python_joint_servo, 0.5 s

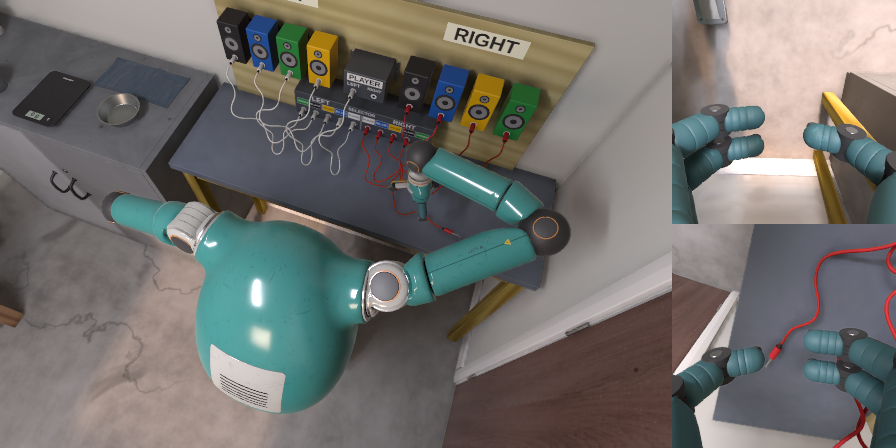R joints 139 86 -97 134 108 -89 49, 372 -242 989, 7 -16 -99, 92 39 0, 26, tips 0 -22 130, 12 21 131, -12 21 130. L joints 17 73 -55 119 32 -55 -27, 195 345 537, -1 0 -100, 1 100 0, 26, tips 0 22 130, 12 -21 131, -12 -21 131. Torso joints 406. Base. Camera -243 -223 1978, 43 16 -89, 36 -93 1
right.servo_j([2.432, 1.509, -1.691, 2.340, 1.878, -1.547, 0.863])
right.gripper.move(0.026)
right.move_thumb(0.000, -0.022, 0.130)
right.move_index(0.012, 0.021, 0.131)
right.move_middle(-0.012, 0.021, 0.130)
left.servo_j([0.288, 1.272, -0.964, 2.085, 0.555, -0.951, -0.472])
left.gripper.move(0.026)
left.move_thumb(0.000, 0.022, 0.130)
left.move_index(0.012, -0.021, 0.131)
left.move_middle(-0.012, -0.021, 0.131)
torso.move(0.406)
base.move(0.000, 0.000, 0.000)

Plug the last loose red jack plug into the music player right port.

right.servo_j([2.286, 1.618, -1.863, 2.268, 1.706, -1.469, 1.164])
right.move_index(0.012, 0.022, 0.131)
right.move_middle(-0.012, 0.022, 0.130)
left.move_middle(-0.012, -0.023, 0.130)
